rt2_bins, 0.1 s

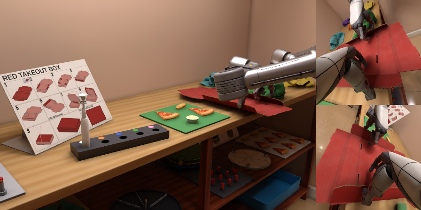R 564 -102 914, -3 -6 -100, 40 92 -7, 37, tips 13 11 123, 17 81 123, 7 47 80, -11 44 71. L 563 95 915, -2 5 -100, -43 90 5, 36, tips 13 -12 123, 17 -82 124, 7 -47 81, -11 -43 71. Base. Camera -224 1346 1360, 71 -64 -30, -67 -74 0

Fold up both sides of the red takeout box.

0 127 132 122 131 126 128 200 128 127 128 128 130 129 128 128 127 128 128 128 127 124 122 124 126 128 201 128 129 128 128 128 128 128 128 128 128 128 128 128 128 128
